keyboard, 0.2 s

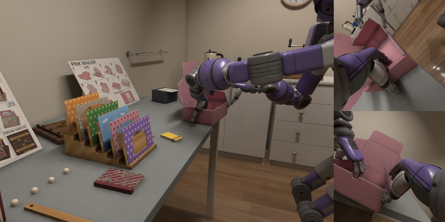R 282 261 1179, -64 76 12, -69 -64 35, 70, tips 14 4 125, 19 89 126, 4 88 125, -13 86 122. L 142 325 1054, -22 97 7, -53 -6 -85, 86, tips 15 4 125, 21 -97 125, 4 -97 126, -12 -97 122. Base. Camera 1146, 0 27 96, 100 0 0

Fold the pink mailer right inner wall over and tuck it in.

R> a3 f2 s5 i2 q7 l3 x16 L> x1
